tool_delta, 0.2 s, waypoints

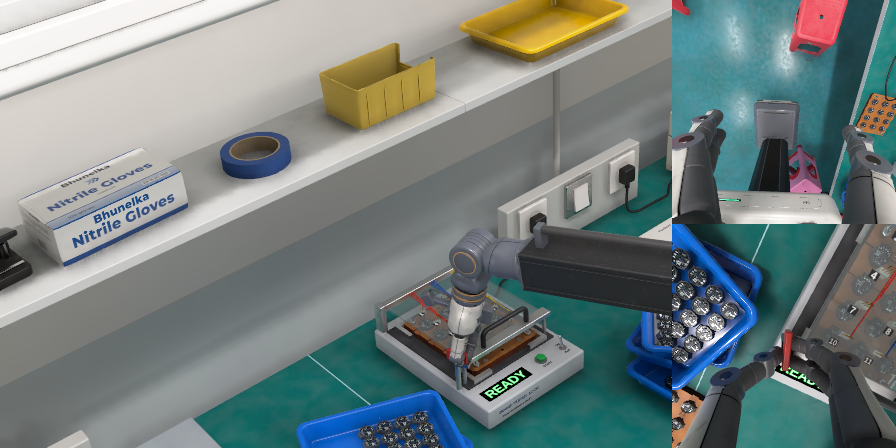R 87 1220 1470, -13 99 11, 38 -5 92, 2, tips 0 -7 144, 12 13 147, -12 12 145. L 337 896 669, 0 100 0, -60 0 80, 126, tips 0 75 145, 12 -74 147, -12 -74 147. Camera 1350, -6 53 85, 99 11 0

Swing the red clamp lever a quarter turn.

R501504500500500446498t500529480i500473486m500483493 L500500500500500500500
